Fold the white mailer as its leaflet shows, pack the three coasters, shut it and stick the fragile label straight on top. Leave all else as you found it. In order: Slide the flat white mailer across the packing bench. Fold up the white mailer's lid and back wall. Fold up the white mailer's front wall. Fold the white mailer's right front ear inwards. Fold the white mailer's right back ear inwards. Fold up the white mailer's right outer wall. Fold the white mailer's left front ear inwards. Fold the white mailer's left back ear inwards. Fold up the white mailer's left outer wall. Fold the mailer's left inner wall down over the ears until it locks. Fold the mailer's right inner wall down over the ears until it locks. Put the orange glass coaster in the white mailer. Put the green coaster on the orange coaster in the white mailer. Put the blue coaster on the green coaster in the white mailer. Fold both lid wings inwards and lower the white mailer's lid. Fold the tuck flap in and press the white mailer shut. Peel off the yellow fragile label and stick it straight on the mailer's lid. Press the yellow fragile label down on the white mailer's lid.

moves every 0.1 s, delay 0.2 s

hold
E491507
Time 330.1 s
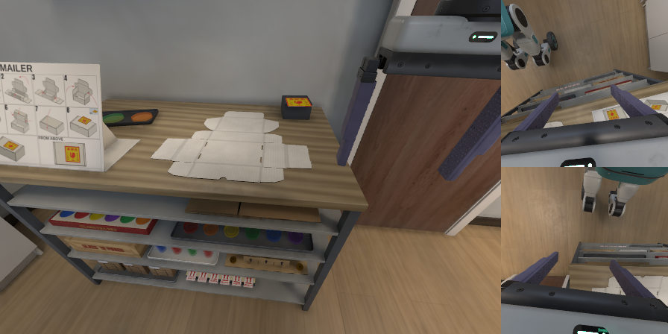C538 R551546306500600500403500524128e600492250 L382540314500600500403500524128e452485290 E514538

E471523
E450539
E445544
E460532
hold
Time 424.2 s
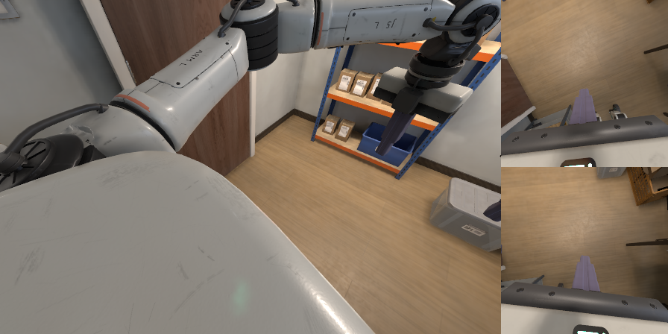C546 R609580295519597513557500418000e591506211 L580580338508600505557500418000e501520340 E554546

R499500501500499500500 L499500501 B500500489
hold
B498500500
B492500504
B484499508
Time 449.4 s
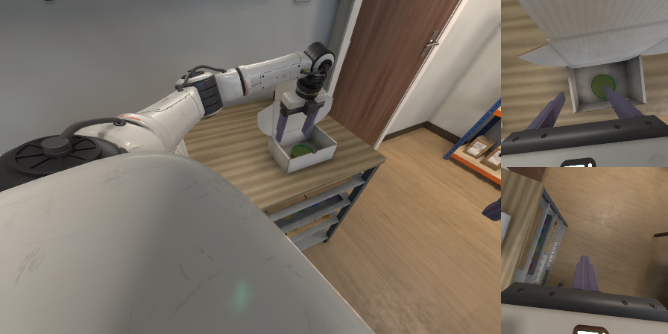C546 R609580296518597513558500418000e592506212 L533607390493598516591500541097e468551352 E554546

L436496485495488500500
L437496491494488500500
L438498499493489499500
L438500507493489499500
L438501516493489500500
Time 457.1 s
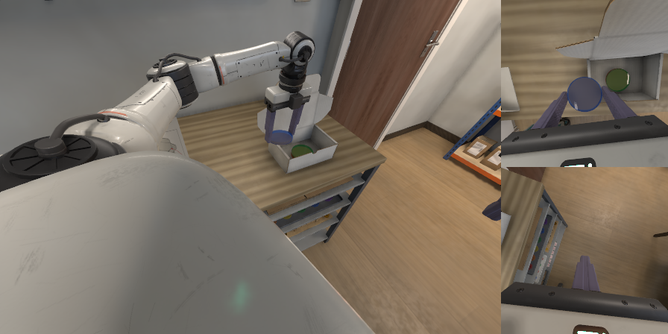C546 R609580296519597513558500418000e591506212 L531605386494600507591502542084e470545352 E554546

L542513524507508501500
L523515514
L506520506503501500500
L498529503
L498533501
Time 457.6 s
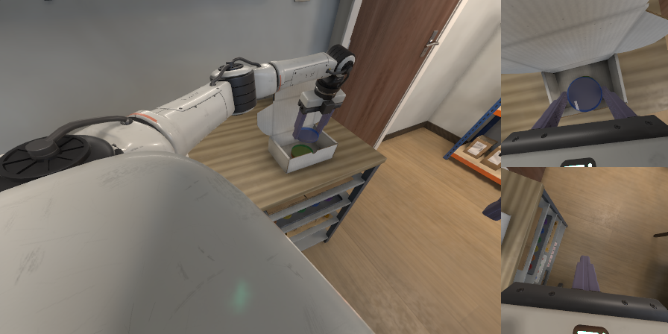C546 R609580296518597513558500418000e591506212 L552612397493598518595501531084e492547346 E554546

L499528500
L500521500
L499516500
L500512500
L500505501
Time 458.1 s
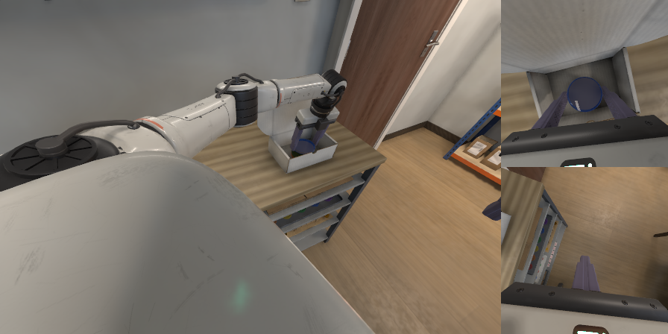C546 R609580296518597513558500418000e591506212 L552627397494598519595500531084e493553344 E554546

L500501500
hold
hold
R496505473 L499500500500500500513
R492509446 L500497500
R491510434 L500478500
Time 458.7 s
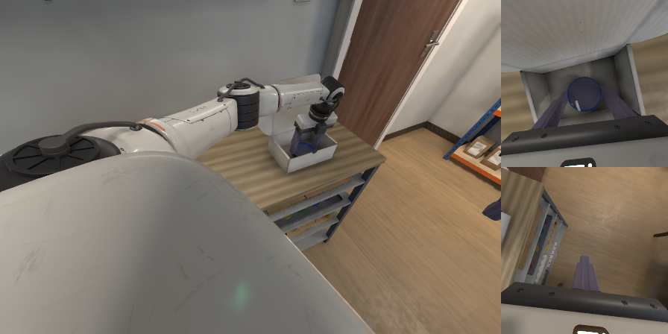C546 R609580295518597513558500418000e593505208 L552629397494598519595500531084e493553344 E554546

R490511435 L500457498
R489511436 L495451492
R490510440e502498446 L490456483
R494506463 L483466469e464486513
R498502487 L477476457
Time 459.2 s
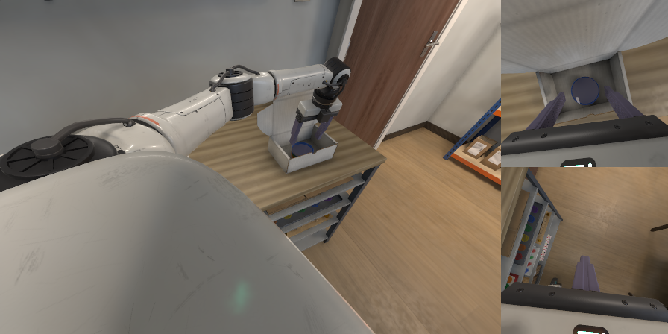C546 R603586260519597514558501418000e599502175 L550612395494598519595500531097e486546349 E554546

L473480451
L472479447
L471476444
L470476444
L470476445e479489501
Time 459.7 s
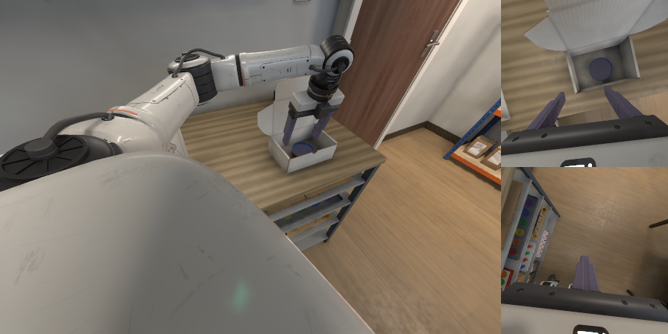C546 R602587254518597513558500418000e598502173 L537598370494598520595499531097e465542353 E554546

R500500500e500500501 L471477446e482481500
Re500501499 L480484461e489484500
L491494483
L499500496498500501500
hold
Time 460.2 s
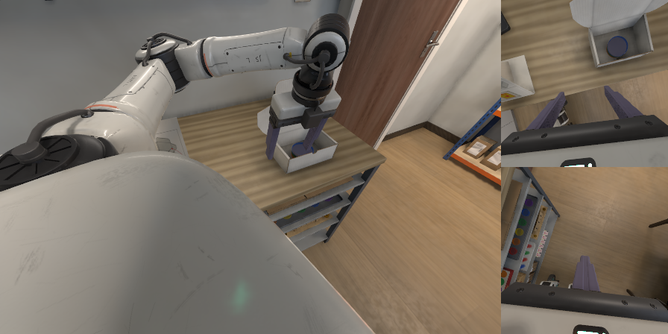C546 R602587254518597513558500418000e599502173 L524587346495598521595499530097e457536353 E554546

hold
L500500500
B502500499
B507500493
B516500482
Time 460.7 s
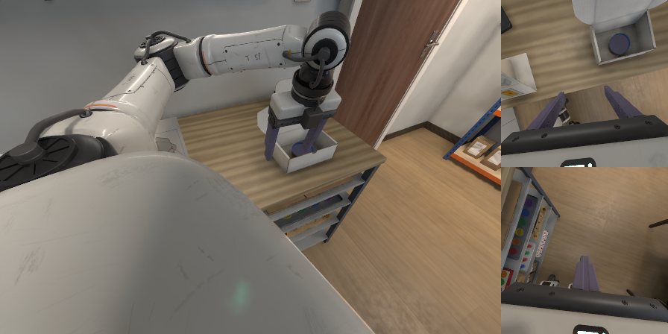C546 R602587254518597513558500418000e599502173 L524587345494598519595500530097e457536353 E554546

B527499470
R502501500 L503501500 B537498460
B546498451
R501501499 B553498443
L501500500 B558497437
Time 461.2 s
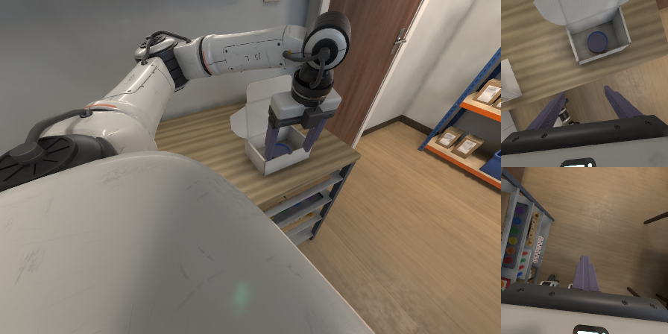C546 R603587254519597513557500418000e597502173 L524587345494598519595500530097e453536351 E554546

B563496432
B566495429
B567495427
R501500499 B566496428
B564496430
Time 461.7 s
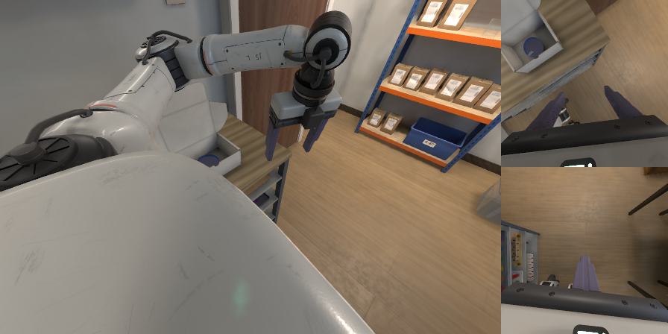C546 R602587253518597513558500418000e597502173 L524587345494598519595500530097e451536350 E554546

B561496434
B556496439
R499500500 B549497447
B541498455
B532499465
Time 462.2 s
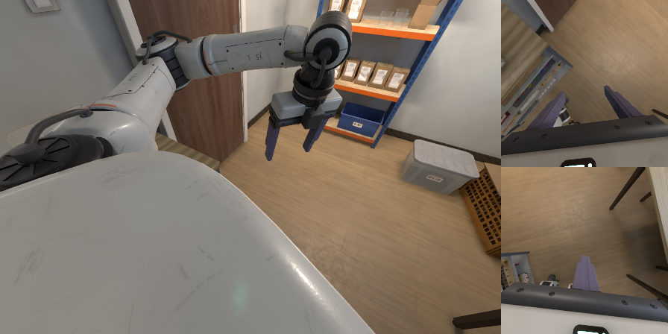C546 R602587253518597513558500418000e597502173 L524587345494598519595500531097e452536351 E554546

R499499500 B522500475
L498499500 B512500486
R498499500 L497499500 B504500497
B500500505
B501500510
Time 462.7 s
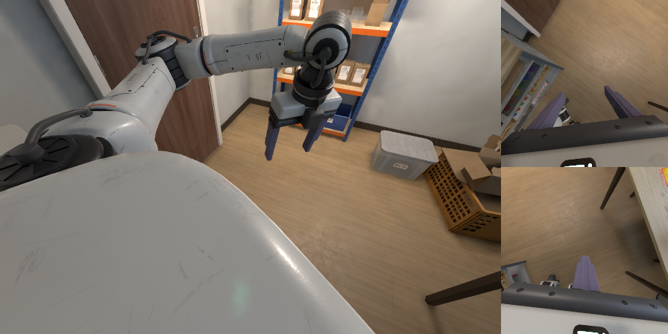C546 R602587254518597513558500418000e598502173 L523587345493598519595500531097e457536353 E554546

B503500515
B505500521
R500500501 B505500526
R500500501 B506501531
L499500500 B507501535
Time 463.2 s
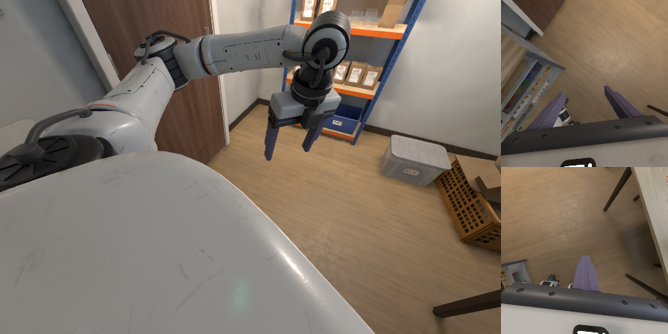C546 R602587254518597513558500418000e598502171 L523587345494598519595500530097e458536353 E554546

B508500540
R500500501 B509500545
L500500500 B510500550
B510501554
B511501558
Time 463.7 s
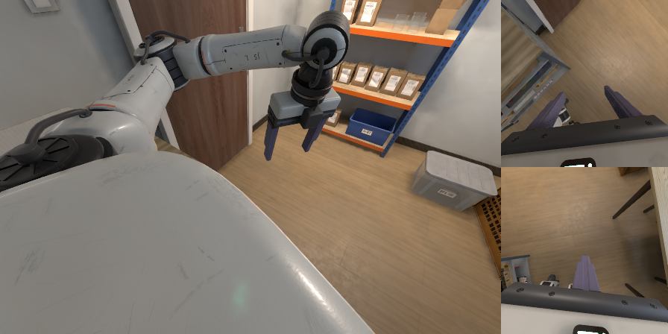C546 R602587254518597513558500418000e597502171 L523587345494598519595500530097e459536354 E554546

L499500500 B512501562
B513500566
B513501569
B514501572
B514501575
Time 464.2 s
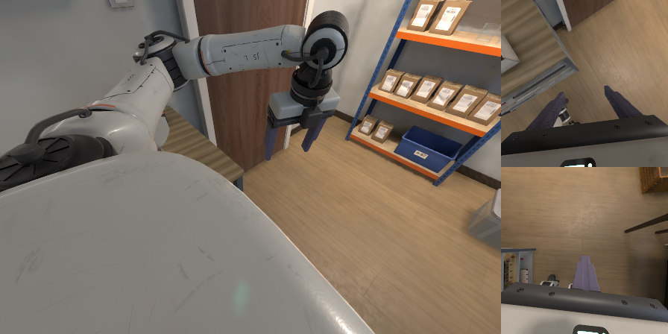C546 R602587254518597513558500418000e598502173 L523587345494598519595500530097e456536353 E554546

R500500501 B515501577
B515501579
B515501581
B516501583
L499500500 B516501584
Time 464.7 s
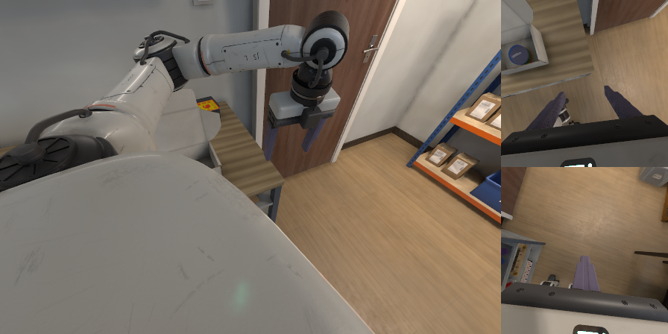C546 R602587254518597513558500418000e598502174 L523587345494598519595500530097e456536353 E554546

B516501585
B516502586
B516502586
B516501585
B516501584
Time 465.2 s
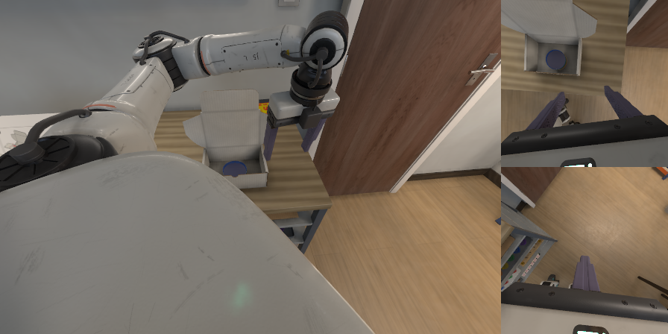C546 R602587254518597513557500418000e598502174 L523587345494598519595500530097e456536353 E554546

B516501584
B516501583
B516501581
B515501579
B515501577
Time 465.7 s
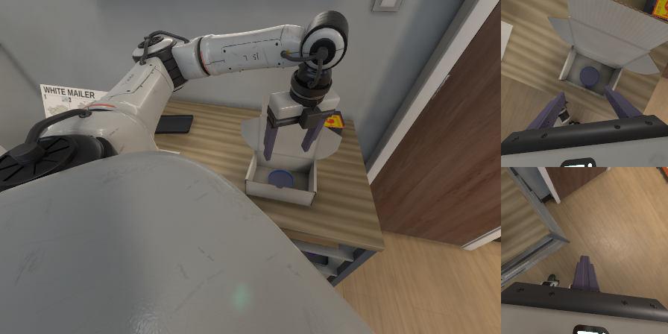C546 R602587254518597513558500418000e596502169 L523587345494598519595500530097e460536353 E554546

B514501575
B514501572
B513501569
B513501566
B512501562
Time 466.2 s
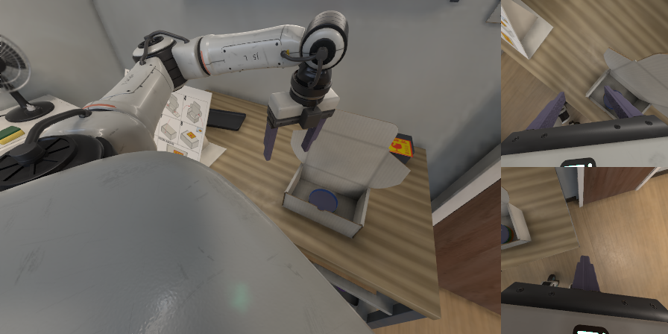C546 R602587254518597513557500418000e597502170 L523587345494598519595500530097e459536353 E554546

B511500558
R500500499 B510500554
B509501550
L501500500 B509501545
B508500540
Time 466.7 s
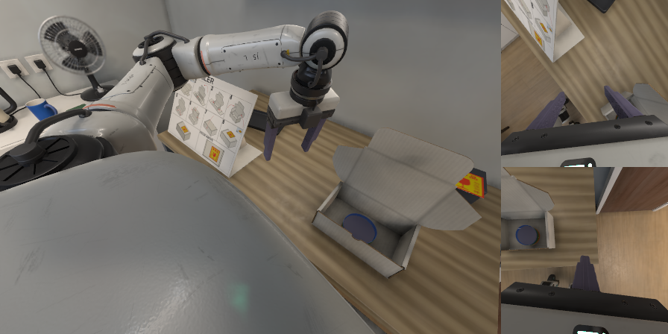C546 R602587254518597513558500418000e598502173 L523587345494598519595500530097e456536353 E554546

B507500535
B506500531
B505500526
R500500500 L500500500 B504500520
R500500499 B502500515
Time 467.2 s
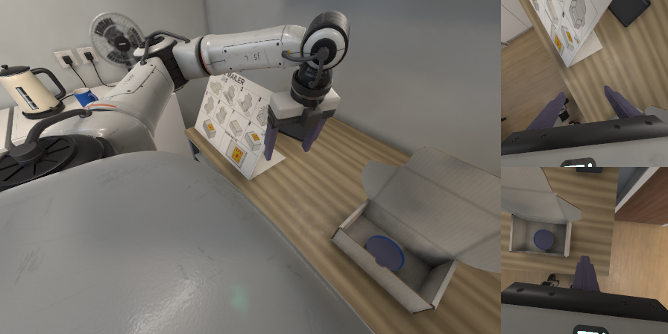C546 R602587254518597513558500418000e598502172 L523587345494598519595500530097e458536353 E554546

R500500498 L501500499 B501500510
hold
hold
hold
hold
